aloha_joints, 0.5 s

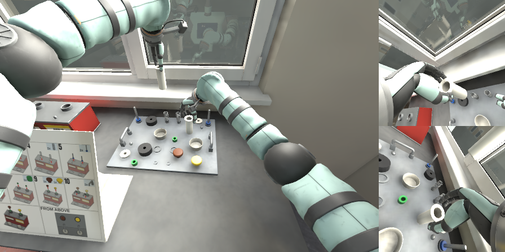R joints 88 8 -30 45 73 -82 17, 675 69 100, 0 0 -100, 70 72 0, 52, tips 13 7 104, 20 72 105, 5 72 105. L joints 125 38 -101 44 118 -91 85, 721 177 296, 0 -1 -100, -89 -45 0, 34, tips 13 -16 104, 21 -62 105, 6 -63 105. Torso joints 183. Base. Head 6 30. Camera 193 10 487, 74 9 -67, 10 -99 -2
[2.185, 0.667, -1.755, 0.762, 2.059, -1.582, 1.481, 0.42, 0.013, -0.016, 0.104, 0.021, -0.062, 0.105, 0.006, -0.063, 0.105, 1.531, 0.146, -0.530, 0.784, 1.265, -1.429, 0.300, 0.64, 0.013, 0.007, 0.104, 0.020, 0.072, 0.105, 0.005, 0.072, 0.105, 0.183, 0.000, 0.000, 0.000, 0.104, 0.525]

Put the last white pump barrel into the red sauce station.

[2.186, 0.670, -1.755, 0.767, 2.059, -1.583, 1.483, 0.23, 0.015, -0.036, 0.099, 0.019, -0.051, 0.103, 0.005, -0.052, 0.102, 1.532, 0.143, -0.533, 0.780, 1.259, -1.425, 0.308, 0.43, 0.013, 0.016, 0.104, 0.020, 0.062, 0.105, 0.005, 0.062, 0.105, 0.183, 0.000, 0.000, 0.000, 0.104, 0.525]
